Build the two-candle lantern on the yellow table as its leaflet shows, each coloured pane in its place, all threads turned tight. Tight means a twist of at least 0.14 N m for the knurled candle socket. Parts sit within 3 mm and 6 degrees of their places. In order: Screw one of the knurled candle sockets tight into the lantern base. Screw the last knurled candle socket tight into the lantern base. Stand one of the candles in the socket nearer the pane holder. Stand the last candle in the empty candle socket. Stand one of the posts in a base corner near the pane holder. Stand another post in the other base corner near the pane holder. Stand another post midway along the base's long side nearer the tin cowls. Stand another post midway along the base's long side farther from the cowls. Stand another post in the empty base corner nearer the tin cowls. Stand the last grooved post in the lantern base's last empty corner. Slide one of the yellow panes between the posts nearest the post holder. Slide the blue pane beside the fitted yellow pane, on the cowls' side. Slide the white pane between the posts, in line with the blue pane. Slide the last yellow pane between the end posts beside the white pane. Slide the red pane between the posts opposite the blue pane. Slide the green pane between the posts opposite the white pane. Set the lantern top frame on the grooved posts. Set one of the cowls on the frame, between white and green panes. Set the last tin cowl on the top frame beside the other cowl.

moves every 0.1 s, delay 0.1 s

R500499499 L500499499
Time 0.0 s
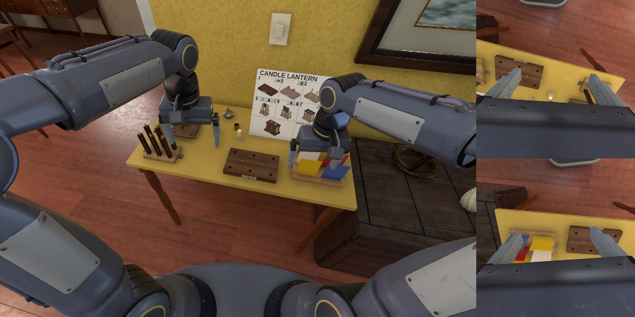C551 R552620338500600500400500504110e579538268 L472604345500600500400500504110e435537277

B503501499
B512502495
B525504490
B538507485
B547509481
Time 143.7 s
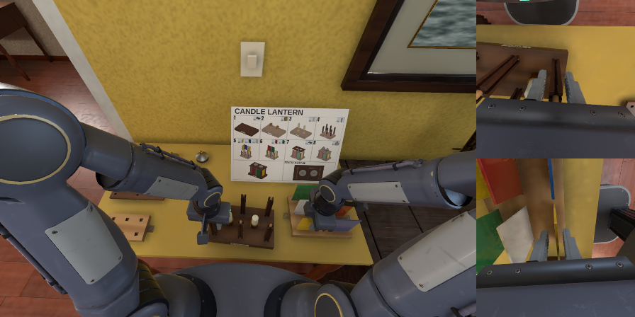C551 R560665313500600500497500400023e582541276 L481661310500600500401500511030e448537283

R500499500
R500499500500500500478
hold
hold
hold
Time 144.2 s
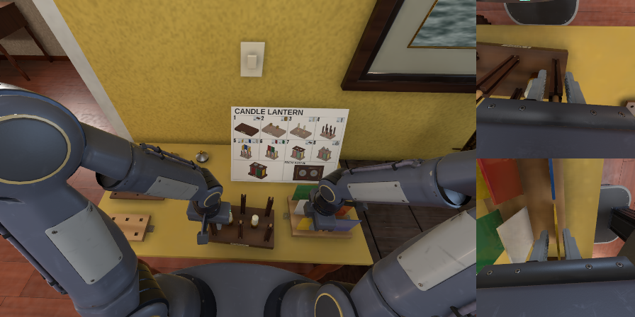C551 R560665313500600500497500400023e582542276 L481661310500600500401500511030e448537283

hold
hold
hold
hold
R500492499 L500491499
R500483499 L500481499
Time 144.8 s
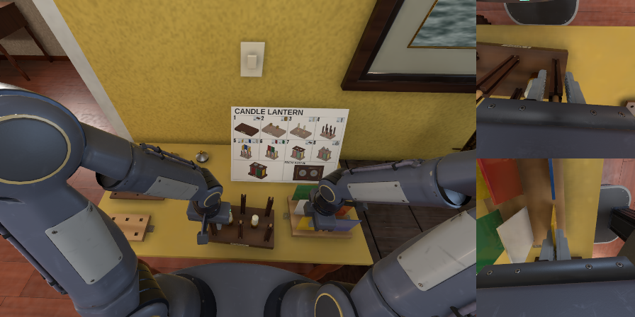C551 R560665313500600500497500400002e582541276 L481661310500600500401500511030e448537283

R499468499 L500468499
R496457499500502500500 L498460499500500500530
R486449500500507500500 L494458502
R475446501500513500500 L489465506
R462446503500521500500 L477478514
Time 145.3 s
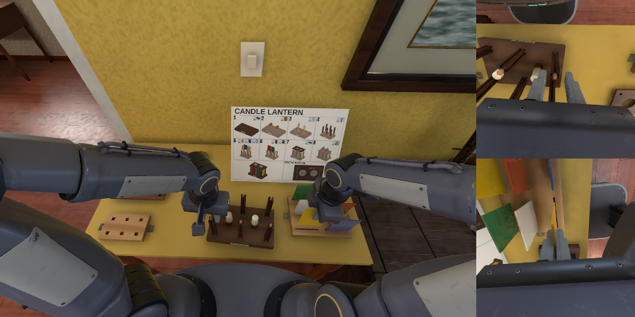C551 R558648314500600501492501400002e582538260 L481645310500600501401500511030e436535271

R451446504499528501500 L464489522500499500500
R444455504499533501500 L454498528500498500500
R440465505500537500500 L448500532500498500500
R438479505500540500500 L445500534
R436490505500541501500 L442499535500498501500
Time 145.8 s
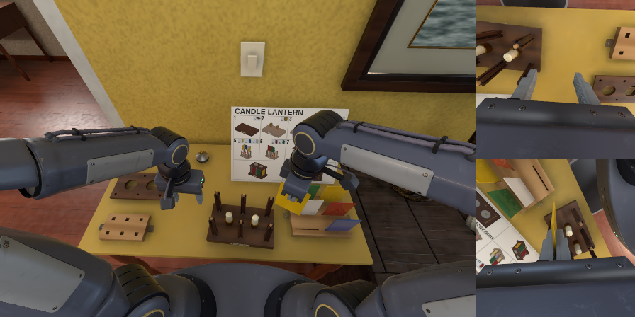C551 R533624316501600501445501416002e580537259 L462639322501600500400501509060e429536266

R438497505500540501500 L443500534500498501500
R438499505500540501500 L444501534500498501500
R441500504500538501500 L445508534501498500500
R444501504501535501500 L445517534501498500500
R451501503501529500500 L446531533
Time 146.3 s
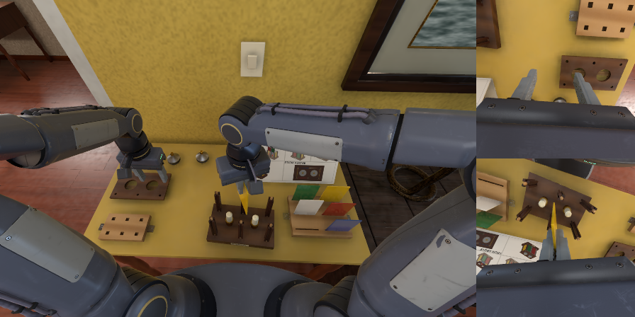C551 R501621318501600500403500474002e563538279 L432641340501600500400501506060e429538275

R461500503500523500500 L450543532501499501500
R475501502500515501500 L457550527
R487502501501508501500 L466550521501499501500
R496505499 L481539512
R500508498500501500500 L492527505
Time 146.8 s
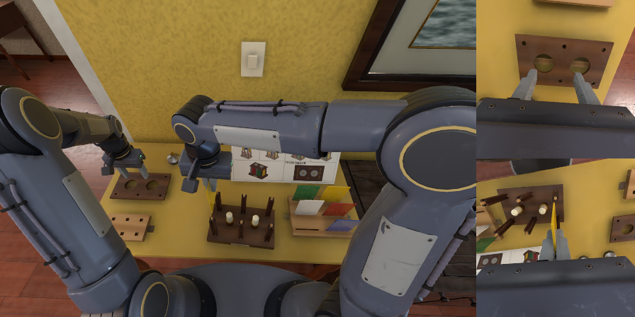C552 R483622320500600500400500510002e550539285 L408662355501600500400501504060e426550300

R502507498 L500512501
L501504500
hold
hold
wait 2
L503499499
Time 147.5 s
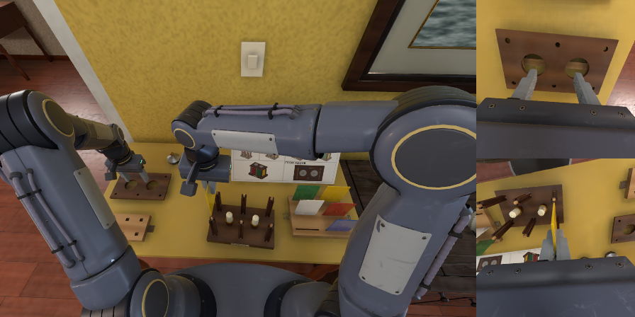C552 R483624319501600500401501511002e549540285 L405669356500600500400500504060e424554305

R502499499 L503498500
hold
L501499499
hold
hold
R501507500
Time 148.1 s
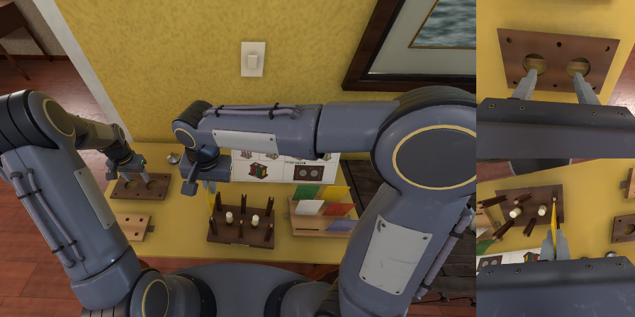C552 R483624320501600500401501511002e549540285 L406669356500600500400500504060e424554305

R501515501
R501519501
R501518501
R501516500
R501513499
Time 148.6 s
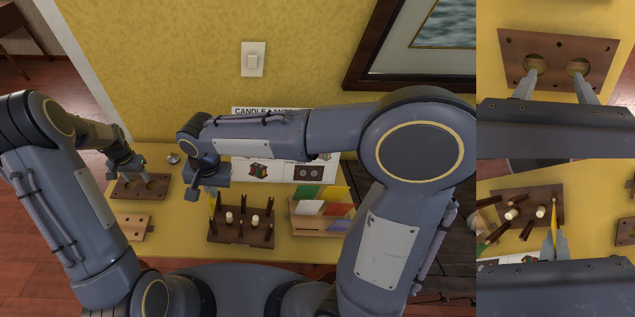C552 R483632320501600500401501511002e547541288 L406669356500600500400500504060e424554305

R501507498
hold
R501499499
hold
R501500499
R501507499
R501516499
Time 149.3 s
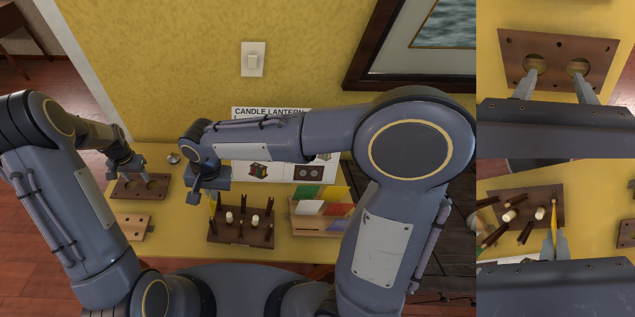C552 R483635320501600500401501511002e546542289 L406669356500600500400500503060e424554305

R501529499
R501538499
R501542499
R501540499
R501533499
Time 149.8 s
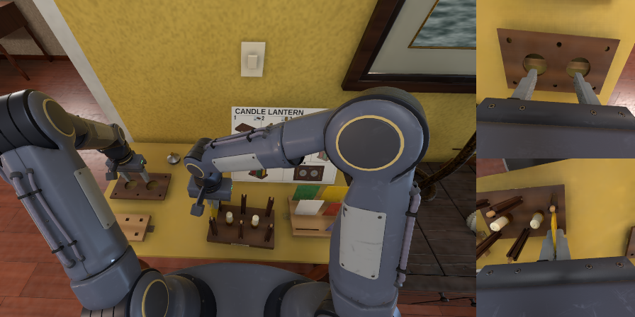C552 R483651320501600500401501511002e540545294 L406669356500600500400500504060e424554305

R501523499
R501515499
R502515500
R502516500
hold
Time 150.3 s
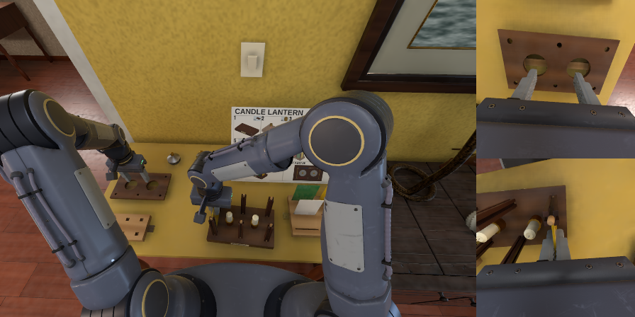C551 R483660321501600500401501511003e535549298 L406670357500600500400500504060e424555305

hold
hold
R502508500
R502502500500500501520
R502501499
hold
